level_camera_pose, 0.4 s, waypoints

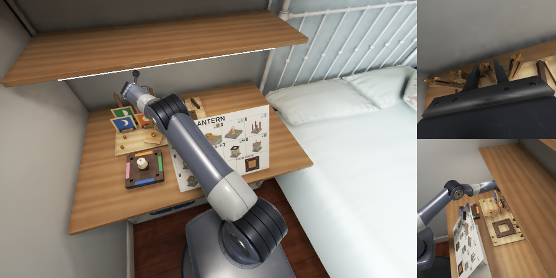R -368 596 757, -22 62 75, 96 1 28, 34. Base. Camera 735, 0 80 60, 100 0 0
R408649439478562575596501528034 B500500500

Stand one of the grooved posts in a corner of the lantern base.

R408649439478562575596501528000
